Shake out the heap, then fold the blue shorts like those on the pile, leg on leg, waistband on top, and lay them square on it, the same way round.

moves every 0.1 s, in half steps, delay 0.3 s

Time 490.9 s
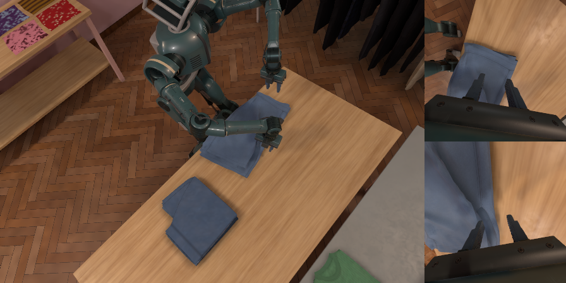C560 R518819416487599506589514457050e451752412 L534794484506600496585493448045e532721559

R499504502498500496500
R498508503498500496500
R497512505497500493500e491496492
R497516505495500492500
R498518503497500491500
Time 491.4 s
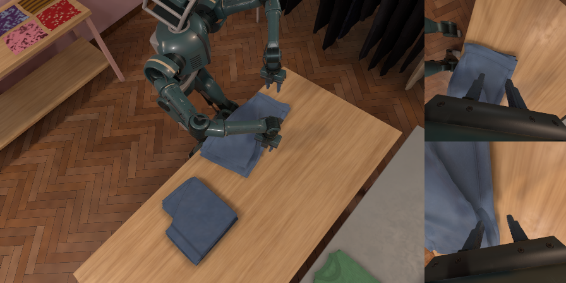C560 R518819416489599505589512456050e450753411 L534794484506600496585493448045e532721559

R496522502497498491500
R496522502497498491500
R498520503497500493500
R499520502497500493500
R497516501
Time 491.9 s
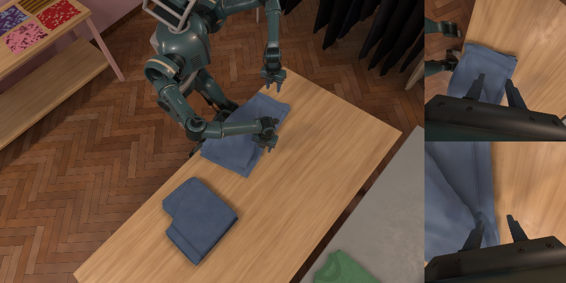C560 R517824417497600501590503457050e446753408 L534794484506600496585493448045e532722559

R498512499498500496494
R503506499
R506502499500500500490
R506500499
R504500498500500500494
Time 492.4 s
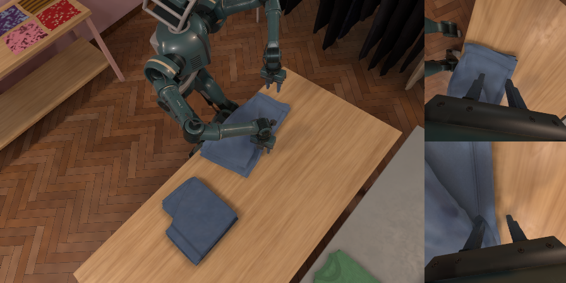C560 R517829418502600499590498457044e444755407 L534794484506600496585493448045e532722559

R505500496
R507500497500500500494
R506500499
R506498499500500500493
R505498496
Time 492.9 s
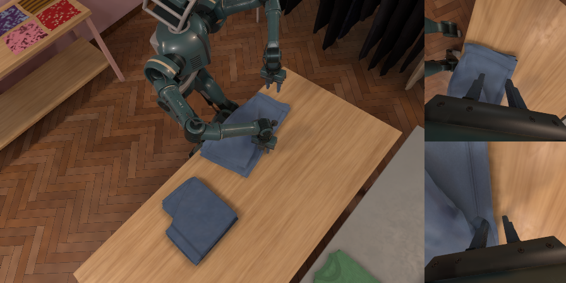C560 R518829417502600499590498457027e445755408 L534794484506600496585493448045e532722559

R505500496500500500494
R506500499
R506500499500500500495
R507500497
R505500496500500500495
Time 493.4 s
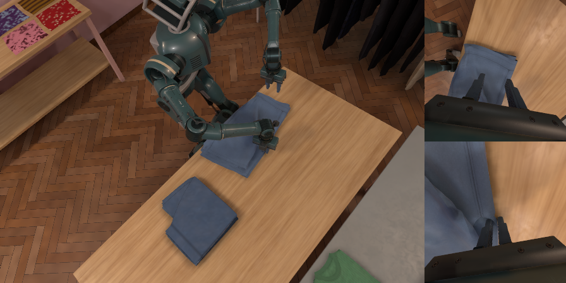C560 R519829416502600499590498457013e446755409 L534794484506600496585493448045e532722559

R505502496
R505502496
hold
hold
hold
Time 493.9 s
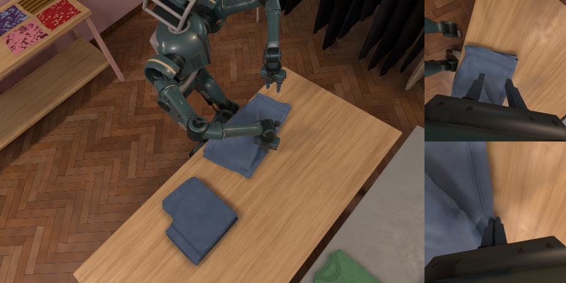C560 R521828416502600499590498457002e447755409 L534794484506600496585493448045e532722559

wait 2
R504498498
R508492495498500499511
R509488494
R508486495500500500521
R506488499
R503488499500500500512
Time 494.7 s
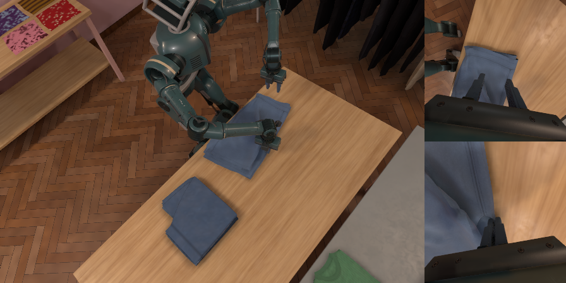C560 R522827415502600499590498457008e448755410 L534794484506600496585493448045e532722559

R501480498
R504468498500500500505
R505454496
R506444499500496500500
R502446501500484500500
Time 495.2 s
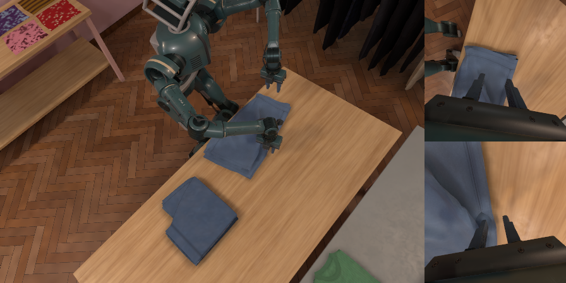C560 R523822414502600499590498457038e449753410 L534794484506600496585493448045e532722559

R498450503500470500500
R496456507501466503500
R494460510501466503500
R491464513500464500500
R489468514500464500500
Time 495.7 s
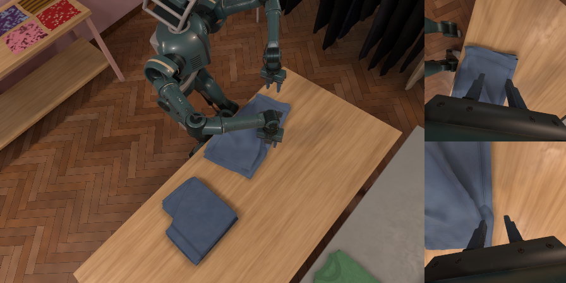C560 R523808415502600499596498471038e448747409 L534794484506600496585493448045e532722559

R489472514501466503500
R490474515501466503500
R491476518500464500500
R489476517500464500506
R490476515499466502500
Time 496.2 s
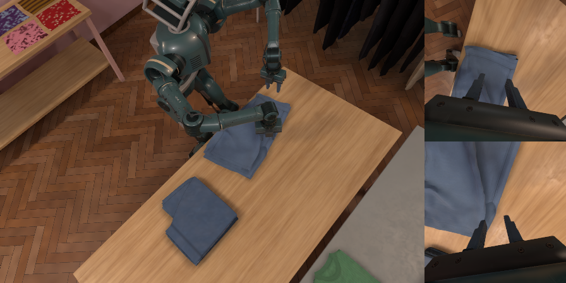C560 R521799418501600500600499505038e446743408 L534794484506600496585493448045e532722559

R490478515499466502500
R492480516502466501500
R492482516502466501500
R492482516500464500500
R492482516500466500500
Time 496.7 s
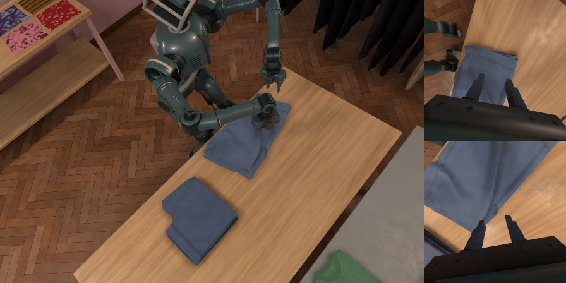C560 R518792423500600499592500538044e445740408 L534794484506600496585493448045e532722559

R493486515500470500500
R494490513500474500500e496486500
R494494510500480500500e500490500
R496496507500486500500
R498498503502492501500
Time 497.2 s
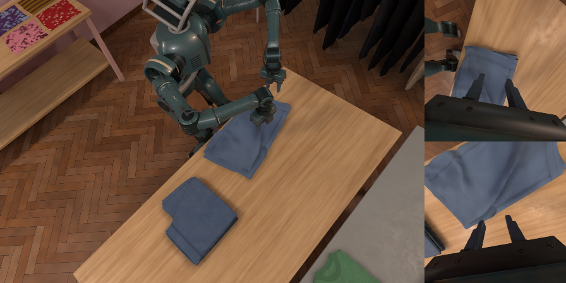C560 R516788427501600499576500565044e444739407 L534794484506600496585493448045e532722559

hold
hold
hold
R499504494500506500495
R497510491500512500500
R493516486500518500500
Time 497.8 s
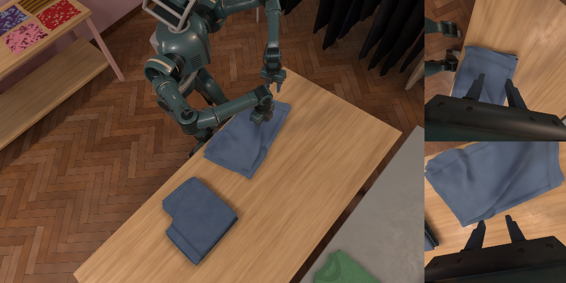C560 R515787429500600500569500572044e443737407 L534794484506600496585493448045e532721559

R490518482498524499500
R489522476500530500500
R487524475500532500500
R487526472500534500500
R488526474500534500500
